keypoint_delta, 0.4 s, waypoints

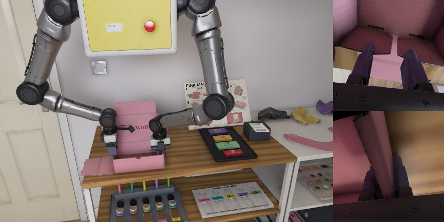R -49 645 1027, 2 100 0, 99 -2 13, 17. L -280 595 1010, -1 100 8, 13 8 -99, 43. Base. Camera 677, -1 37 93, 100 3 0

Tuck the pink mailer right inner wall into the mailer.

R502501500509500502492500500 L500503499499499507500499498 B500500500
